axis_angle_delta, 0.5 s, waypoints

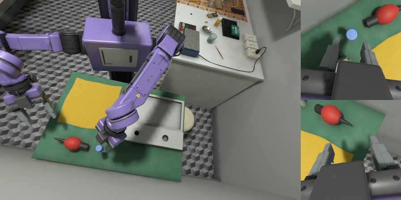R 479 -289 125, 57 21 -80, 35 -94 0, 72. L 588 -54 139, 26 -35 -90, -80 -60 1, 43. Base. Camera 652 26 698, -39 18 -90, 8 98 16

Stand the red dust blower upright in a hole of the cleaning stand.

right position: 2.4 2.5 -0.1; rotation: -0.39 0.38 0.84 17.3
left position: 1.4 -1.9 -4.0; gripper: 3.7
base: 0.0 0.0 0.0
